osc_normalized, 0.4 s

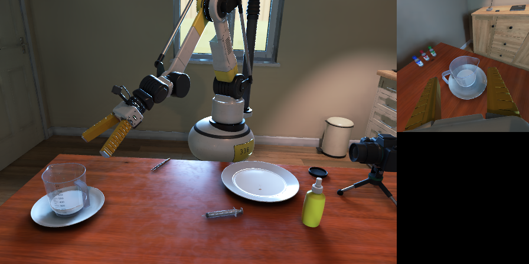R 137 -712 183, -2 -83 -56, -100 2 0, 111. Camera 898 -1000 545, -68 63 -37, 67 74 3

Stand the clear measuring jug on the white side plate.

done
